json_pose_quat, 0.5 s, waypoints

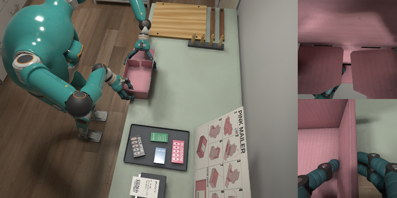R 459 -112 32, 56 6 -83, 5 -100 -4, 25, tips 0 -21 146, 12 21 147, -12 21 147. L 474 78 33, -1 -81 -59, 100 -2 0, 126, tips 0 87 138, 12 -83 141, -12 -88 137. Base. Camera 692 -752 1095, -11 50 -86, 99 16 -3
{"right": {"position": [0.459, -0.112, 0.032], "rotation": [0.028, -0.956, -0.020, -0.293], "gripper": 0.025, "thumb": [0.000, -0.021, 0.146], "index": [0.012, 0.021, 0.147], "middle": [-0.012, 0.021, 0.147]}, "left": {"position": [0.474, 0.078, 0.033], "rotation": [0.319, 0.637, 0.623, -0.323], "gripper": 0.126, "thumb": [0.000, 0.087, 0.138], "index": [0.012, -0.083, 0.141], "middle": [-0.012, -0.088, 0.137]}, "base": [0.000, 0.000, 0.000]}

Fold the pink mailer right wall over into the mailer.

{"right": {"position": [0.460, -0.111, 0.032], "rotation": [0.029, -0.956, -0.021, -0.293], "gripper": 0.026, "thumb": [0.000, -0.023, 0.146], "index": [0.012, 0.020, 0.147], "middle": [-0.012, 0.019, 0.147]}, "left": {"position": [0.473, 0.077, 0.033], "rotation": [0.318, 0.639, 0.621, -0.323], "thumb": [0.000, 0.084, 0.139], "index": [0.012, -0.080, 0.142], "middle": [-0.012, -0.086, 0.138]}}
